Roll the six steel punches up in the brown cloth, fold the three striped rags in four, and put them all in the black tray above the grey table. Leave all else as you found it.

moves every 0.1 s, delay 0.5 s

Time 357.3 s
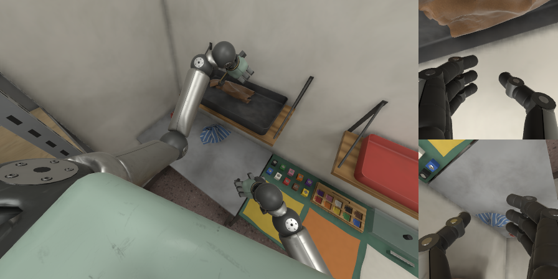C555 R541667309498587550408518465050t500465645i523534647m500533646r477533646e578635199 L535597412544561565436470571030t500524645i523477646m500477647r477477646e467610318 E523554

L458499488503492503500
L460500486503492503500
L460500483502493504500
L462500479501493504500
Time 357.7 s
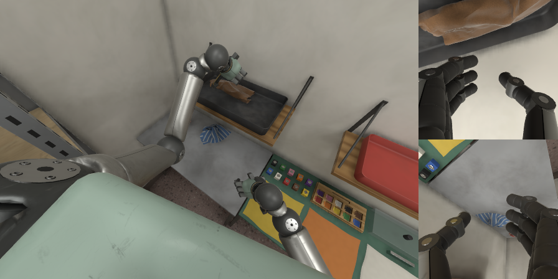C555 R541667308498587550408518465050t500465645i523534647m500533646r477533646e578635199 L523597409538560571432466565030t500524645i523477646m500477647r477477646e462615314 E523554

L464501476500493505500
L465501473500494505500e504514477
L466501473501494505500e501514477
L466502473501494505500e499512479
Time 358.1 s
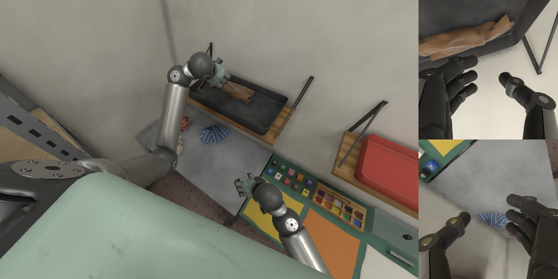C555 R541667309498587550408518465050t500465645i523534647m500533646r477533646e578635199 L504598403527558577427460556030t500524645i523477646m500477647r477477646e458622307 E523554

L466505474500493505500
L467510475500493505500
L473521479497494502500
L481531485493495498500
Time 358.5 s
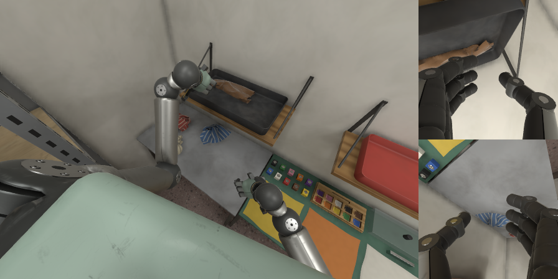C555 R541667309498587550408518465050t500465645i523534647m500533646r477533646e578635199 L488598393515559579425455548030t500524645i523477646m500477647r477477646e461628296 E523554

L489537491491496496500
L495541494491496495500
L497543496491496495500
L497542496491497495500
